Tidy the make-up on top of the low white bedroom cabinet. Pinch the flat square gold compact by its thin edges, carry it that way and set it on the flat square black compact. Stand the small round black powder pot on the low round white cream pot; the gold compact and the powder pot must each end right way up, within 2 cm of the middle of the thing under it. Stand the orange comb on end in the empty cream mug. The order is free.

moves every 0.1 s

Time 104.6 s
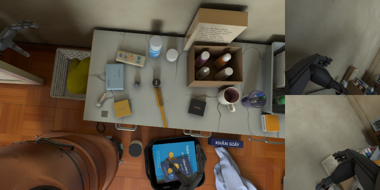C583 R529675227461506592590482540081t513490603i518589604m503590605r489590602e523605169 L405685319597507476476517405081t513510603i518411604m503411605r489410602e326629270

hold
R500503500 L500503500
R500510500e500510500 L500510500e500510500
R500518500e500518500 L500518500e500518500
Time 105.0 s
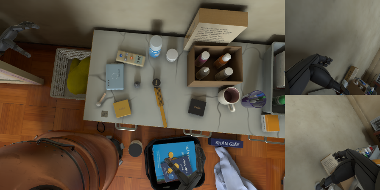C583 R529679227460506592590482540081t513490603i518589604m503590605r489590602e523607169 L405688319597507476475517405081t513510603i518411604m503411605r489410602e326631270

R500521500e500522500 L500522500e500522500
R500520499e500520500 L500520500e500520500
R500516499e499516500 L500516499e499517500
R500508500
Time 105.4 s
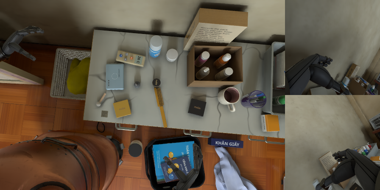C583 R529686227460506592590482540081t513490603i518589604m503590605r489590602e523616169 L405695318597507476475517405081t513510603i518411604m503411605r489410602e326640270

hold
L499499501
hold
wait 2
Ri499500500m500496500r500499500
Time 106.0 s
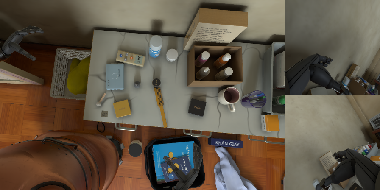C583 R529686227461506592590482540081t513490603i518589604m503590605r489590602e523616169 L405696319597507476476517405081t513510603i518411604m503411605r489410602e326640270

Ri498500500m500476497r500485501
Ri496500500m501455480r501459492
Ri496500500m501454466r502447467
Rm501471461r502461457
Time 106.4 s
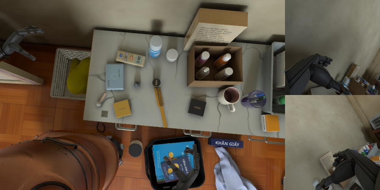C583 R529686227461506592590482540070t513490603i515589604m504556596r490563600e523616169 L405696319597507476476517405081t513510603i518411604m503411605r489410602e326640270

Rr502482464
Rr501497484
Rr500499494
R500500500t500504501i500496501r500500496
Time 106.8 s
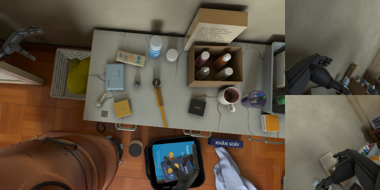C583 R529686227461506592590482540060t513489603i513588604m505537563r492533559e523616169 L405696319597507476476517405081t513510603i518411604m503411605r489410602e326640270

R499507505498500500500t500509499i499489496
R498517510496501500500t500512495i500488492
R498526515492503499500t500514489i500490489
R497531519487504498500t500512487i501491488
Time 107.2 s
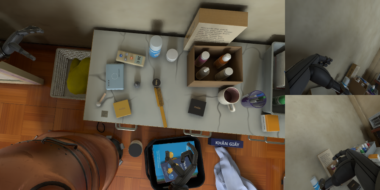C583 R529693231462512592591484539040t513502600i513573598m505537563r492533556e524620171 L405696319597507476476517405081t513510603i518411604m503411605r489410602e326640270

R496534522484505498500t500512491i500490493
R496536523483505498500t500502499i500498499r500500499
R496536523483505498500t500510499i501491497m501500498r500500498
R496536522483505498500t500504499i500498499m501500500r500500499
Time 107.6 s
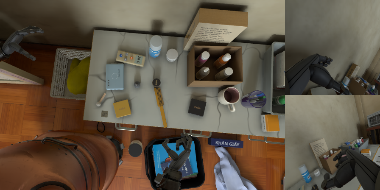C583 R527708239469533589593490536028t513511592i513567593m505537563r492533556e526625179 L405696319597507476476517405081t513510603i518411604m503411605r489410602e326640270

R496536522483505498500t501511496i502489496m500499498r500501499
R496536523482505498500t501500499i500501501m500500501r500500501
R496536523482505498500t500502499i500495499m500500499r500501500
R496536523483506498500t500496500i499505501m500500501r500500501
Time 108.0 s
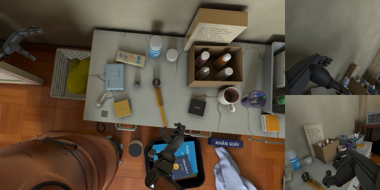C583 R526725249476556580595495532017t514519590i514560591m505537562r492534555e527631190 L405696319597507476476517405081t513510603i518411604m503411605r489410602e326640270

R496536523483506498500
R496536523483505498500
R496535521484505498500
R497533518485505498500
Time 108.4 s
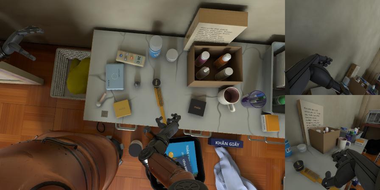C583 R524741258484574565597499525022t514516590i514563591m505537562r492534555e526639206 L405696319597507476476517405081t513510603i518411604m503411605r489410602e326640270

R498526514489503498500
R499520510494502499500
R500512505
R500505502
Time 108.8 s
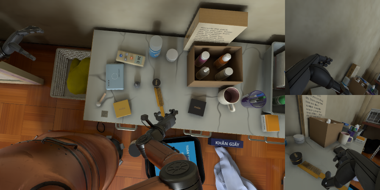C583 R523753264488583555598500521022t514516590i513564591m505537562r492534555e523645214 L405696319597507476476517405081t513510603i518411604m503411605r489410602e326640270

hold
hold
hold
hold
R499508495
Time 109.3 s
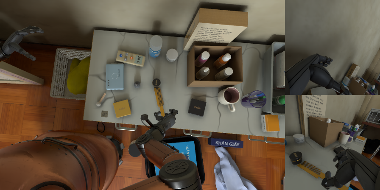C583 R523753264488583555598500521022t514516590i513564591m505537562r492534555e523645214 L405696319597507476476517405081t513510603i518411604m503411605r489410602e326640270

R497518491
R498525492
R499528497
R500525500
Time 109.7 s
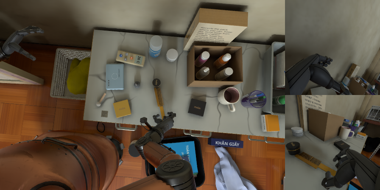C583 R523764261488583555598500521022t514515590i513564591m505537562r492534555e521655213 L405696319597507476476517405081t513510603i518411604m503411605r489410602e326640270

R500519500
R500512499
R500508500
hold
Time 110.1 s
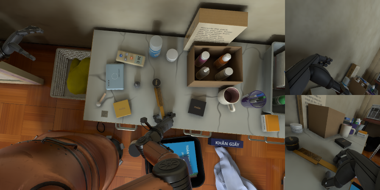C583 R523769261489583555598499521022t514515590i514563591m505537562r492534554e519660213 L405696319597507476476517405081t513510603i518411604m503411605r489410602e326640270

hold
Ri500500501r500500502 L501500500
Rt499500501
R498504499500500501500t500504501i500495501
hold
Rt500505500
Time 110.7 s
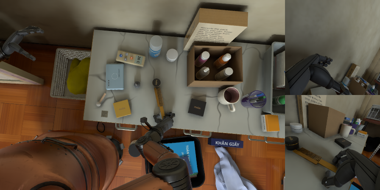C583 R523768261489583555598499521018t514518591i514560591m505537562r492534555e519660213 L405696319597507476476517405081t513510603i518411604m503411605r489410602e326640270

Ri501495500
Ri501495500
Rt500502500i501495500
Rt500503500i501495500
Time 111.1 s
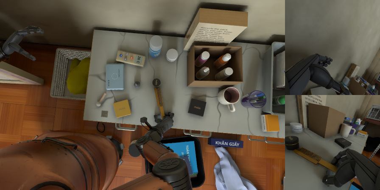C583 R523769261489583554598499521012t515521590i515554592m505537562r492534554e519660213 L405696319597507476476517405081t513510603i518411604m503411605r489410602e326640270

Rt500503500i500495500
Rt499498500i500495500
Ri500495500
Rt499499500i500499500
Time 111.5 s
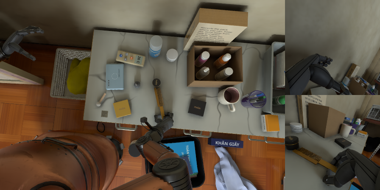C583 R523769261489583554598499521010t515521590i515550592m505537562r492534554e519660213 L405696319597507476476517405081t513510603i518411604m503411605r489410602e326640270

Rt500503500i501498499m500500499r500500501
R498503500t500505499i501497498m500500498r500501499
Rt500505499m500500497r500500498
Rt500504499i500497499m500500497r500500498
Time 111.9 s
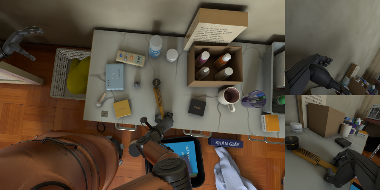C583 R523769261489583554598500521006t515524590i516549591m505537561r492534553e519660213 L405696319597507476476517405081t513510603i518411604m503411605r489410602e326640270

Rt500504499i500496499m500500497r500500498
Rt500504499i501495498m500500497r500500498
R499502499t500505498i501494497r500500498
R499498498m500500497r500500498
R499491497
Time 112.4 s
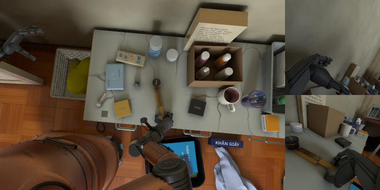C583 R523769261488583555598500521006t515525591i516549591m505537556r492534550e520659213 L405696319597507476476517405081t513510603i518411604m503411605r489410602e326640270

R501482495500499499500t499504498m500500498r500500498
R502475493499498498500t499502498i501496498m500501498r500501498
R501472493496495494500t499501499i500497499m500501499r500501499
R501472495494491490500m500500501
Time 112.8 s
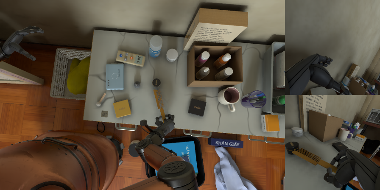C583 R523760258489584553597498523006t515525591i516549592m505537554r492535548e522650213 L405696319597507476476517405081t513510603i518411604m503411605r489410602e326640270

R507475500493489488500r500500501
R513479504492489487500
R517481507492489487500
R519483508492490488500
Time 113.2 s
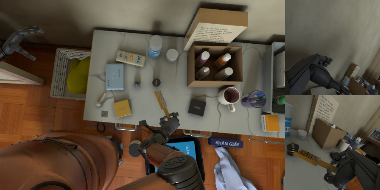C583 R529749259499591541589482542006t515525591i515549592m505537555r492535549e522639218 L405696319597507476476517405081t513510603i518411604m503411605r489410602e326640270

R520484507492490488500
R520484507492489488500
R520484507492489487500
R520485508493490487500
